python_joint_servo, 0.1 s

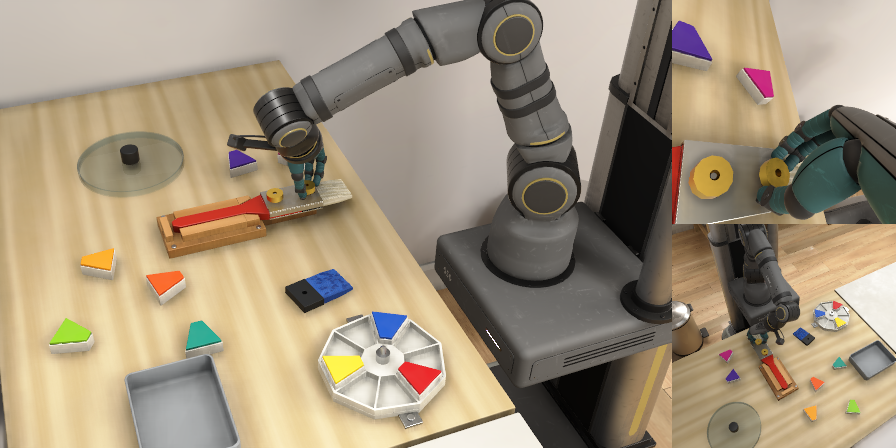R joints 28 13 21 103 -35 89 133, 382 -151 48, 0 0 -100, -66 -75 0, 24, tips 11 21 104, 18 58 105, 4 58 104. Torso joints 348. Base. Camera 716 878 843, -27 -73 -63, -94 35 0
arm.servo_j([0.483, 0.233, 0.360, 1.790, -0.605, 1.549, 2.318])
arm.gripper.move(0.024)
arm.move_thumb(0.011, 0.021, 0.104)
arm.move_index(0.018, 0.058, 0.105)
arm.move_middle(0.004, 0.058, 0.104)
torso.move(0.348)
base.move(0.000, 0.000, 0.000)

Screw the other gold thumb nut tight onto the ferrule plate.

arm.servo_j([0.515, -0.024, 0.371, 2.079, -0.710, 1.146, 1.821])
arm.gripper.move(0.036)
arm.move_thumb(0.012, 0.015, 0.104)
arm.move_index(0.018, 0.064, 0.105)
arm.move_middle(0.004, 0.063, 0.105)
